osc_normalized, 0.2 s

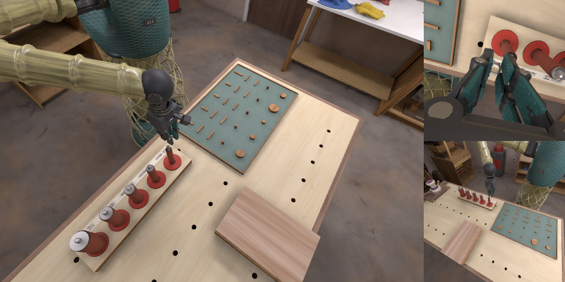R 700 -238 1089, 0 1 -100, 27 -96 -1, 14. Base. Camera 1072 -383 1697, -37 35 -86, 63 78 4

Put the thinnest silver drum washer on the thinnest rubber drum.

[0.073, -0.107, 0.005, 0.002, -0.003, -0.013, 0.99, 0.000, 0.000, 0.000]
